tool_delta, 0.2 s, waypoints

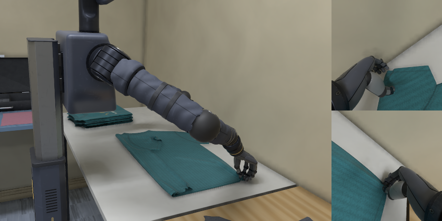R 344 588 1155, 1 100 1, 90 -1 44, 0, tips 16 44 122, 22 57 125, 4 55 124, -13 52 121, -28 54 109. L 225 562 1648, 4 100 2, -90 5 -44, 54, tips 15 -12 124, 22 -81 126, 4 -80 126, -13 -81 122, -27 -83 109. Base. Camera 603, 1 27 96, 100 -5 0

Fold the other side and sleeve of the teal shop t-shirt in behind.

R500500502502500500500t503527485i498481492m501494497r500501500l500500500 L499504501500500500499t501499500i500500500m500501500r500500500l500500500 B500500500
